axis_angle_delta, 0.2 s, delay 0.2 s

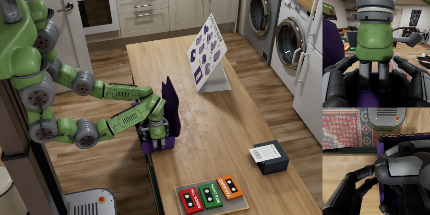R 497 -117 911, -1 0 -100, -2 100 0, 5, tips 18 -1 144, 18 20 144, -18 21 145, -18 0 145. L 493 -100 971, 1 -99 -17, -100 -2 1, 78, tips 19 47 147, 18 -47 147, -18 -47 146, -18 47 146. Base. Camera 366 -1218 2112, 11 75 -66, 98 -19 -5

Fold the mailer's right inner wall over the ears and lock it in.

right position: 0.0 0.1 0.1; rotation: 0.63 -0.76 0.17 0.1; gripper: 0.0; thumb: 0.0 0.5 -0.3; index: 0.0 -0.7 -0.2; middle: 0.0 -0.9 -0.3; ring: 0.0 1.1 -0.6
left position: 0.0 0.0 -0.3; rotation: -0.21 0.25 0.95 0.1; gripper: 7.8; index: 0.0 0.0 0.0; middle: 0.0 0.0 0.0; ring: 0.0 0.0 0.0
base: 0.0 0.0 0.0
